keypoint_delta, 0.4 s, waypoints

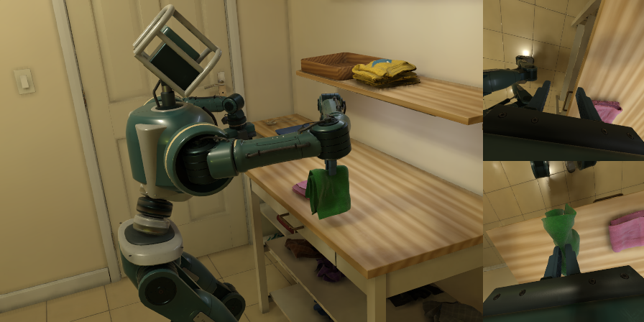R 219 564 1431, -2 100 4, -35 -4 94, 10. L -48 611 1762, 9 100 3, 94 -9 34, 50. Base. Camera 1524, -3 33 94, 100 9 0

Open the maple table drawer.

R502501501497500503500501495 L501500500500499500500499500 B428499500
